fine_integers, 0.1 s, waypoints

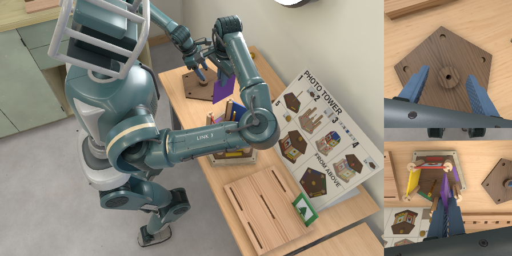R 367 -54 308, -1 -1 -100, -22 98 0, 4. L 423 212 78, 39 -25 -89, -55 -84 -1, 59. Base. Camera 24 -649 1052, 20 52 -83, 93 -38 -1
36730,-5402,30788,3436,-31146,71,377,42349,21197,7823,28114,-8368,6896,5916,0,0,0

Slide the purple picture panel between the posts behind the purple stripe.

36644,-4287,27788,4663,-31030,-45,0,42370,21139,7802,28206,-8264,6950,5916,4,-10,-2
